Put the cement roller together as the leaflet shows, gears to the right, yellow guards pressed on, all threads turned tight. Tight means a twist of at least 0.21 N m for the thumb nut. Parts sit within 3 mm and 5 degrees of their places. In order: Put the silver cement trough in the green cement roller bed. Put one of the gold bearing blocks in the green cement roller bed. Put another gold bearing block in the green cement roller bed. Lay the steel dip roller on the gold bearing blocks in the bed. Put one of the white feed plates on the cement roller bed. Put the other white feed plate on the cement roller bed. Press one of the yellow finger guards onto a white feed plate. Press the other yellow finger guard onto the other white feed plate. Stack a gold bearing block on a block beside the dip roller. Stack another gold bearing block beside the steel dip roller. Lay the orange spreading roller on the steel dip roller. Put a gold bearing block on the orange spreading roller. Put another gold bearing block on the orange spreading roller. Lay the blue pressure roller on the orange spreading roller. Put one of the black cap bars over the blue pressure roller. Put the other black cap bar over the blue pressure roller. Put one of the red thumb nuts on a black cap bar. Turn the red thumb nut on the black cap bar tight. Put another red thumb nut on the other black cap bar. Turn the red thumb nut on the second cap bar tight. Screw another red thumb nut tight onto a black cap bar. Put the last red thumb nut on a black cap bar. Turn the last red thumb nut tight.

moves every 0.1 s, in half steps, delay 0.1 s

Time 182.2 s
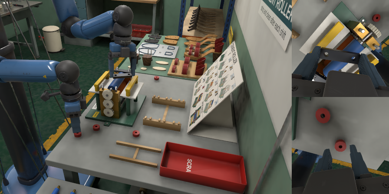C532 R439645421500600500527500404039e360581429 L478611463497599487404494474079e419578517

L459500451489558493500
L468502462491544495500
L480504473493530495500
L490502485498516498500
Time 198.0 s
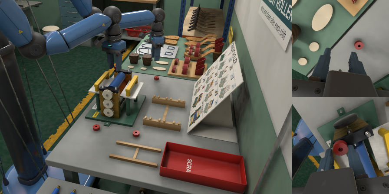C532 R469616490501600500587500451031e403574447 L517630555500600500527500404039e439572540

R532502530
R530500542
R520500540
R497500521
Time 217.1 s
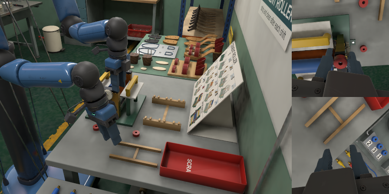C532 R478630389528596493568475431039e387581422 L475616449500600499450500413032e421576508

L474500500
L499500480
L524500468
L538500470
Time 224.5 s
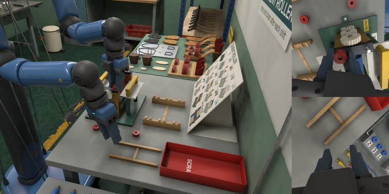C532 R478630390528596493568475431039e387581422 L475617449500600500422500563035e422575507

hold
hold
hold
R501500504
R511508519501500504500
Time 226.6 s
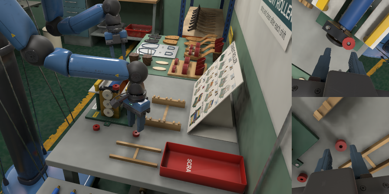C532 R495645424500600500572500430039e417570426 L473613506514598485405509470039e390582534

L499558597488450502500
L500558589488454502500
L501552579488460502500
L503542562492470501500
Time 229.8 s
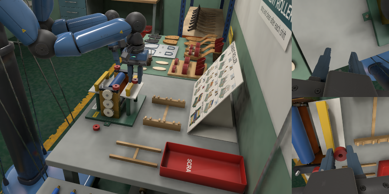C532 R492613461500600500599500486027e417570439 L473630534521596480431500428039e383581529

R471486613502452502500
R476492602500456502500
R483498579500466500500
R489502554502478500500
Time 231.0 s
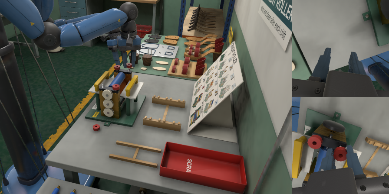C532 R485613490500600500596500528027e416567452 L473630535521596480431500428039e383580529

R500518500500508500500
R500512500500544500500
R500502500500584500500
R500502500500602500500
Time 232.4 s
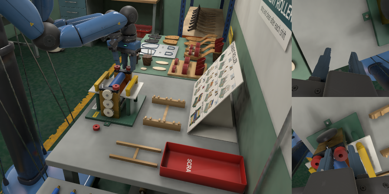C532 R485616490500600500587500450034e416568451 L473630535521596480431500428039e383581529

R488498484
R480498473
R495500480
R516500496
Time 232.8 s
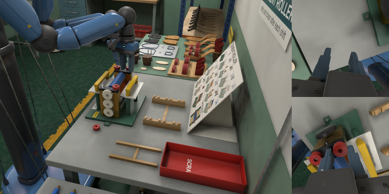C532 R482616486500600500587500450031e413570449 L473630535521596480431500428039e383581529

R529498520
R532498540
R526498543
R506498531
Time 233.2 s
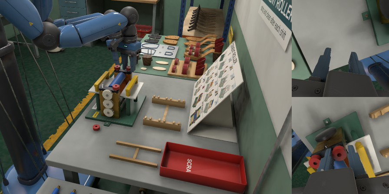C532 R486616490499600500587501451031e417566452 L472630534521596480431500428039e383581529

R485500506
R469500480
R466500460
R470500456
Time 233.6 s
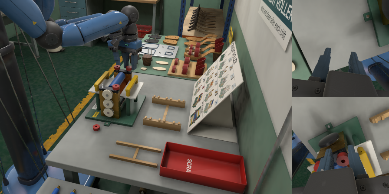C532 R485616491501600500587500450031e414569451 L474630535521596480431500428039e383581529

R492500471
R515500494
R529500520
R532500538
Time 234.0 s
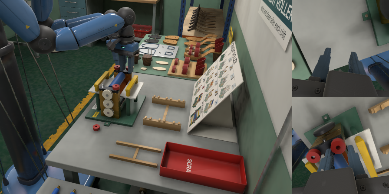C532 R484616487500600500587501450031e415568450 L472630534521596480431500428039e383580529

R526500541
R508498531
R485498508
R469500482
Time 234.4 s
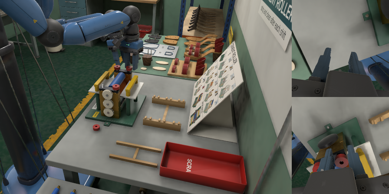C532 R487616494500600500587500450031e417566454 L473630535521596480431500428039e383581529

R467500464
R470500458
R488500469
R510500488
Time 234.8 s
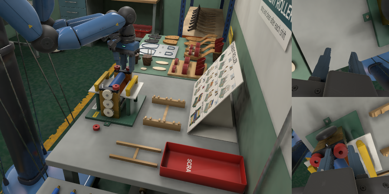C532 R482616487500600500587500450031e413570449 L473630534521596480431500428039e383581529

R529500516
R533500536
R528500541
R511500535
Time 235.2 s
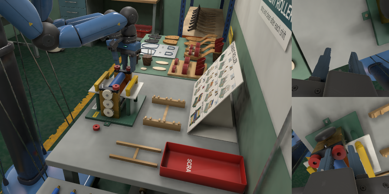C532 R486616491499600500587501451031e418566453 L472630535521596480431500428039e383580529

R488500512
R470498486
R467498464
R470498458
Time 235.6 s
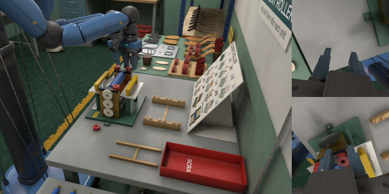C532 R485616492501600500587500450032e414568451 L474630535521596480431500428039e383581529

R485500468
R508500485
R526500513
R533502534
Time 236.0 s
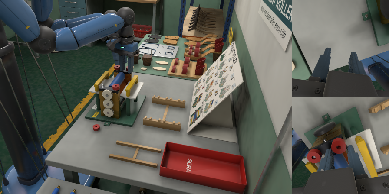C532 R483616486500600500587500450031e415568450 L472630534521596480431500428039e383580529

R526500541
R513500537
R492500515
R472500490
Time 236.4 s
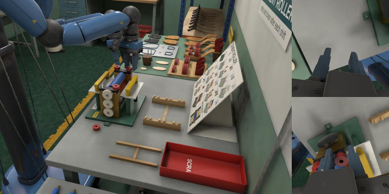C532 R487616494500600500587500450031e417566454 L473630535521596480431500428039e383580529

R467498468
R468498456
R483500464
R504500483
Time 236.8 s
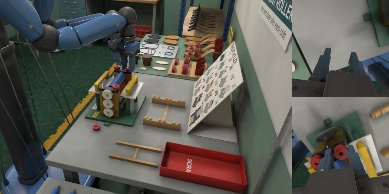C532 R483616487500600500587500450031e413570449 L473630534521596480431500428039e383581529

R523498509
R533500532
R528500543
R517500538
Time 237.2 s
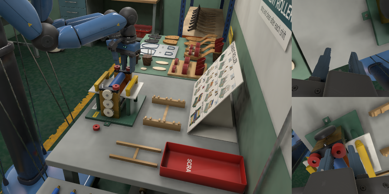C532 R485616489499600500587501451031e416567451 L472630534521596480431500428039e383580529

R495500519
R473500494
R467498468
R466500456
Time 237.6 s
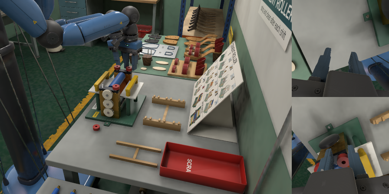C532 R486616492501600500587500450032e415568451 L473630535521596480431500428039e383581529

R481500462
R501500480
R523498507
R534500530
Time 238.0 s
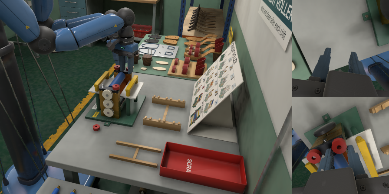C532 R483616486500600500587500450031e414569450 L472630534521596480431500428039e383580529

R530500540
R519498538
R497498521
R475500497
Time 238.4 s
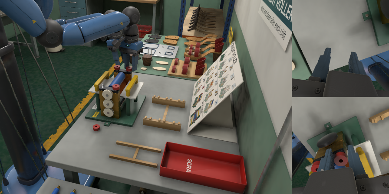C532 R487617494500600500587500450031e418565454 L473630535521596480431500428039e383581529

R468500472
R466500458
R477500463
R497500476
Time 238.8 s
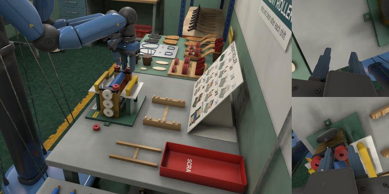C532 R483617488501600500587500450031e413570449 L473630534521596480431500428039e383580529

R520500501
R534500526
R530500540
R522498541
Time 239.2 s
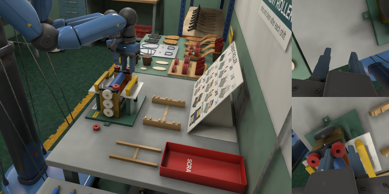C532 R485617490499600500587501451031e417566452 L472630535521596480431500428039e383580529

R501498524
R478500499
R468500474
R466500458
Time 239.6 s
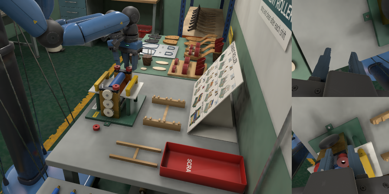C532 R486617494500600500587500450032e417566453 L473630535521596480431500428039e383581529

R474500461
R494500475
R518498499
R531500520
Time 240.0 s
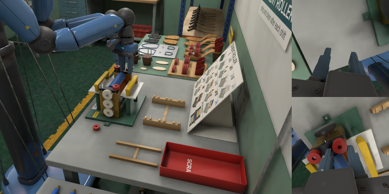C532 R483617486500600500587500450031e414569449 L472630534521596480431500428039e383580529

R517500524
R504500516
R499500508
R496500501
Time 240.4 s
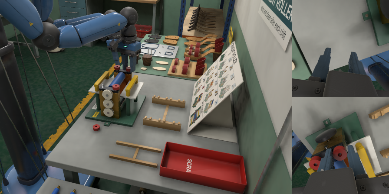C532 R485617490500600500587500450031e416568451 L473630535521596480431500428039e383581529

hold
hold
hold
hold
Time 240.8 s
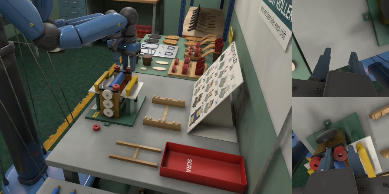C532 R485617490500600500587500450031e415568451 L473630534521596480431500428039e383580529

R500500500500500500479
hold
R500500500
hold
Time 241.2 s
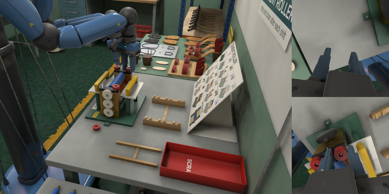C532 R485617490500600500587500450031e415568451 L473630535521596480431500428039e383580529

hold
hold
hold
hold
R498500500500522500500
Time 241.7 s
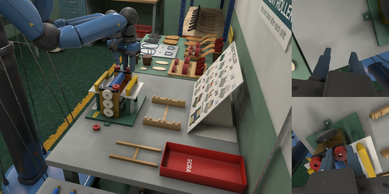C532 R485617490500600500587500450027e415568451 L473630534521596480431500428039e383580529

R498500502500546500500
R498500502500554500500
R500500500500552500500
R500500500500500500500
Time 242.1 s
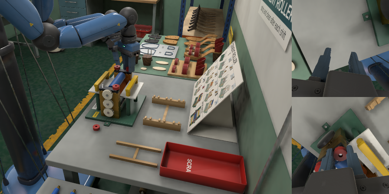C532 R485617490500600500564500423027e415568451 L473630534521596480431500428039e383580529

hold
hold
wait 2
R498500500500502500500
R498500500500518500500
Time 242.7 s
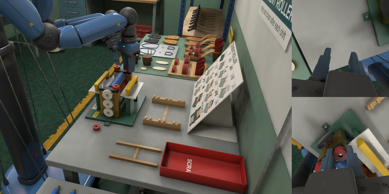C532 R485617490500600500570500429026e415568451 L473630534521596480431500428039e383580529

R500500500500532500500
R500500500500524500500
R500500500500510500500
hold
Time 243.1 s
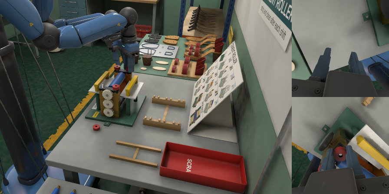C532 R485617490500600500558500419025e415568451 L473630535521596480431500428039e383580529

hold
R500500500500520500500
R500500500500536500500
R500500500500526500500
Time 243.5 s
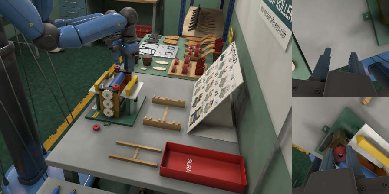C532 R485617490500600500553500415025e415568451 L473630535521596480431500428039e383580529

hold
hold
R498500500500522500500
R498500500500536500500
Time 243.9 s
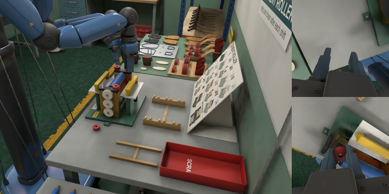C532 R485617490500600500542500409025e415568451 L473630535521596480431500428039e383580529

R498500500500526500500
hold
hold
R500500500500504500510
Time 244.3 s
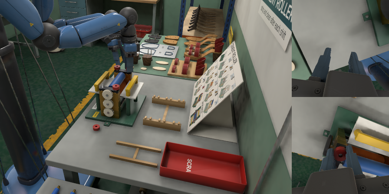C532 R485617490500600500529500404025e415568451 L473630534521596480431500428039e383580529

R500500500500504500508
hold
hold
hold
hold
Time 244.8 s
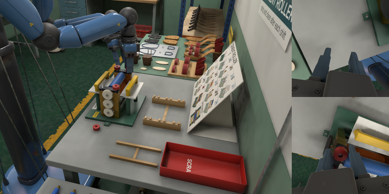C532 R485617490500600500528500404034e415568451 L473630535521596480431500428039e383581529

hold
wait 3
R500496500
R500482500
R498470498
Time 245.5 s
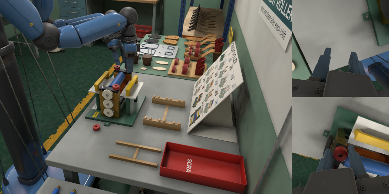C532 R485615490500600500527500404033e415568451 L473630535521596480431500428039e383581529

R496472486500500498500
R492480471499500496500 L499496496
R484484446497500492500 L495484477500494500500
R479486420496500488500 L489468453500486502500
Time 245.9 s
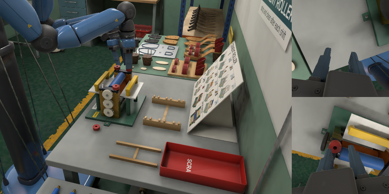C532 R483610483504600499527498404033e412571448 L473628533521596480432500427039e382580529

R474492399496500484500 L482454430501478504500
R468496385496500482500 L480446412500474502500
R467498379496500482500 L479446408500474502500
R467502379494500483500 L479450408500474502500
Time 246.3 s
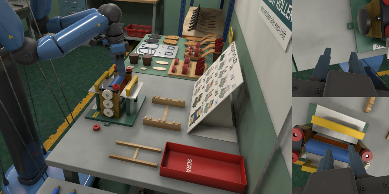C532 R477609459517599497526493404033e396578436 L469617515522596485447499415039e379580535

R469504379494500483500 L481460408500474502500
R469506379494500483500 L485472405500472502500
R469510381493500481500 L486482397500472502500
R471512381493500481500 L484490389500472502500
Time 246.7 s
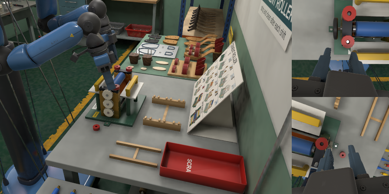C532 R470610432530595493525485404033e378582428 L465611493524597491466500406039e388581539

R469512379494500483500 L480496386500470502500
R469514377494500483500 L477500382500470500500
R469514379493502481500 L475504382500470500500
R469514381493502481500 L472506385500470500500
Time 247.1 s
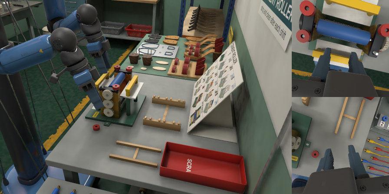C532 R463613405543590490522478405033e363581430 L460611467526597498488501401039e401582529

R472516389496500482500 L472510387500472498500
R474516399496500484500 L473518391500476498500
R481512420494500489500 L479528408498480498500
R486508445497502492500 L490540431498482498500
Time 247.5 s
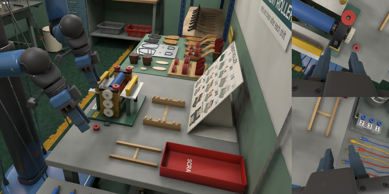C532 R458615385553584488520474406033e361581434 L455614446527596503506502400039e406580516

R494504473497502494500 L499564450498482500500
R499500492498500498500 L507584461498482500500
L510594468498484498500
L511594474498486498500
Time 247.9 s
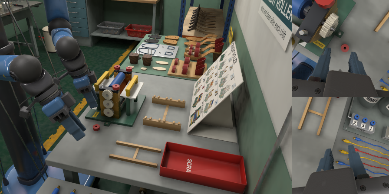C532 R457616380555582486519472406033e362581436 L455632434528596507521501402039e410577504

L510574482498488498500
L509550491498492498500
L506526497
hold
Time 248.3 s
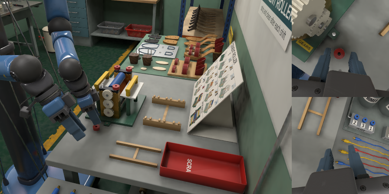C532 R457616380555583486519472406033e362581436 L457644431528596508527500404039e411575500

L500500502
hold
L500504500
R500500500 L500522500
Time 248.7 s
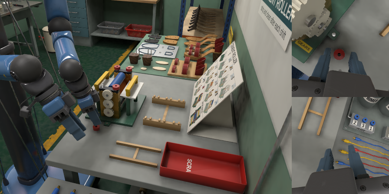C532 R457616380555582486519472406033e362581436 L457644432528596508527500404039e411575500

L500540500
L500542500
L500534500500500500474
L500518498
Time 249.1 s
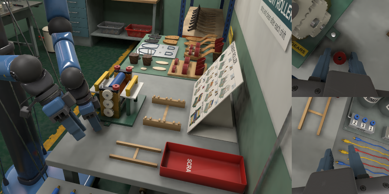C532 R457616380555583486519472406033e362581436 L457653432528596508527500404039e412574498

hold
hold
hold
hold
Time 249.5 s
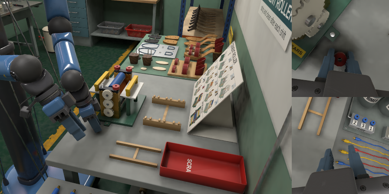C532 R457616380555583486519472406033e362581436 L457653431528596508527500404025e412574498

L498496502
L498474502
L499448504
L499422508
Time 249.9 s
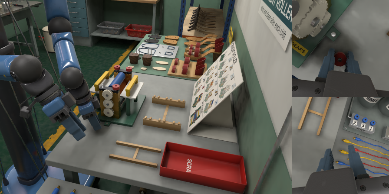C532 R457616380555583486519472406033e362581436 L457647432528596508527500404025e411575500

L498406516
L499394524
L502394530502498500500
L507406535
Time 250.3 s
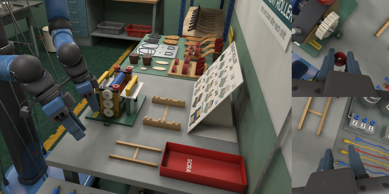C532 R457616380555582486519472406033e362581436 L457625437528596507527499404025e409577506

L514422542
L521444548
L524464553
L521482550
